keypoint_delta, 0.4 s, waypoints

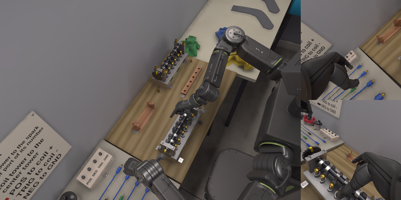R 52 931 499, -12 94 -31, -95 -1 33, 60, tips 13 -10 103, 13 88 104, 6 36 62, -9 34 55, -18 33 50. L -148 898 257, 0 100 1, 84 1 -54, 20, tips 13 -17 104, 13 -62 105, 6 -36 62, -9 -34 56, -18 -33 50. Base. Camera 1108, -8 83 55, 99 10 0

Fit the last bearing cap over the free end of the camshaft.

R570492630521507538522508501t500500500i500502500m500500500r500500500l500500500 L500500500504500498496500502t500501500i500500500m500499500r500500500l500500500
